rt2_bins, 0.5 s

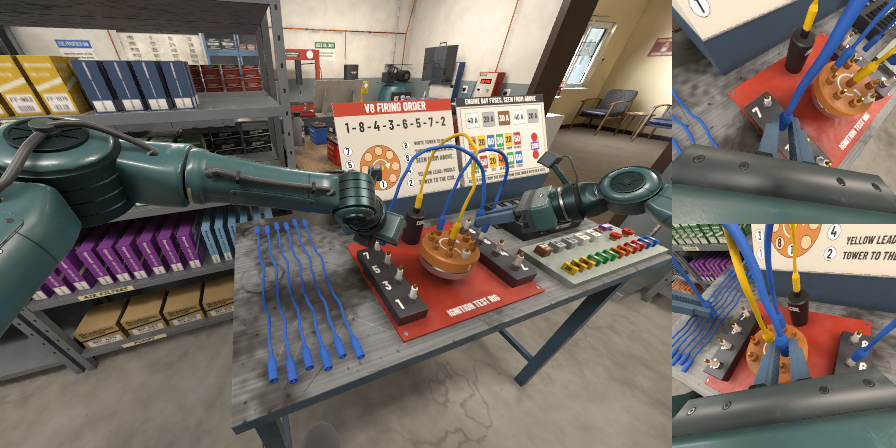R 546 -357 1060, 57 58 -58, 71 -70 1, 14. L 530 -128 1032, 54 -40 -74, -59 -80 0, 14. Base. Camera 118 -4 1342, 83 -4 -55, -5 -100 0

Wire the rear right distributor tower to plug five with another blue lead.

0 161 142 115 140 116 128 254 137 112 111 124 122 136 255 128 128 128
